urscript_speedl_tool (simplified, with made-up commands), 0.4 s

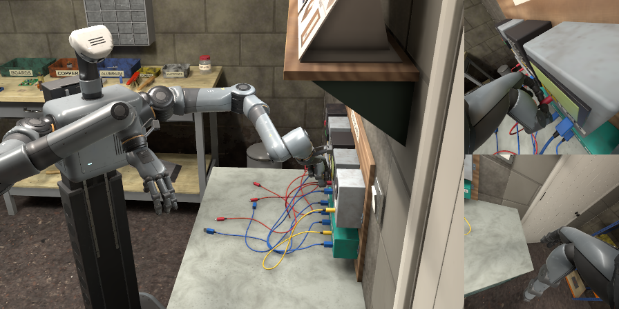R -212 660 1082, 0 100 0, 63 0 -78, 96, tips 17 -13 122, 29 106 123, 6 107 125, -18 107 121. L 276 809 1378, 24 96 -16, -33 -8 -94, 1, tips 26 -34 107, 25 -57 109, 6 -45 63, -14 -43 57. Base. Camera 1002, -1 45 89, 100 3 0

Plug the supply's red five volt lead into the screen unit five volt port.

right: speedl(in_tool([0.000, 0.000, 0.000, 0.00, 0.00, 0.00]), a=5)
right: rq_move(0)
right: set_thumb([0.000, 0.000, 0.000])
right: set_index([0.000, 0.000, 0.000])
right: set_middle([0.000, 0.000, 0.000])
right: set_ring([0.000, 0.000, 0.000])
left: speedl(in_tool([-0.010, 0.004, -0.003, 0.00, 0.00, 0.00]), a=5)
left: rq_move(243)
left: set_thumb([-0.004, 0.040, 0.016])
left: set_index([0.003, -0.043, 0.025])
left: set_middle([0.000, 0.000, 0.000])
left: set_ring([0.000, 0.000, 0.000])
set_base([0.000, 0.000, 0.000])
